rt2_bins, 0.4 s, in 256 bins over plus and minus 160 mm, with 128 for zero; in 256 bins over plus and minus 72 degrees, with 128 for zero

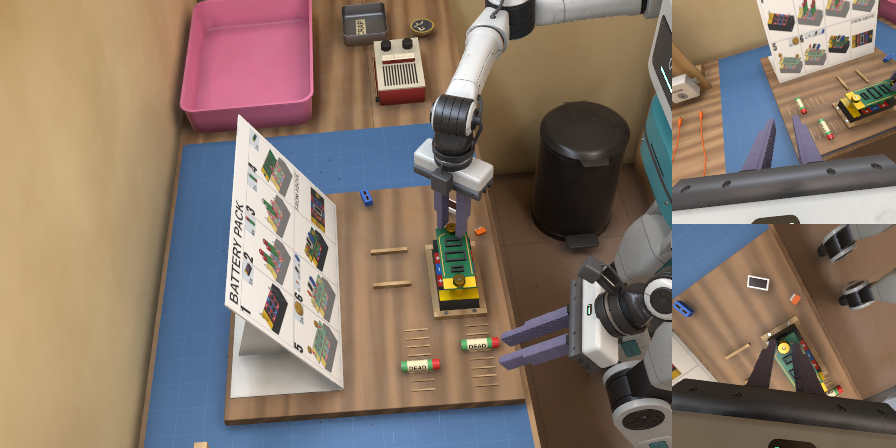R 488 27 116, 0 0 -100, -79 62 0, 28. L 435 346 193, 73 -16 -67, -21 -98 0, 30. Base. Camera 606 1026 1266, 6 -66 -75, -100 1 -9

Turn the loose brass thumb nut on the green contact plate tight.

0 128 128 128 128 128 127 255 128 128 128 128 128 128 196 128 128 128
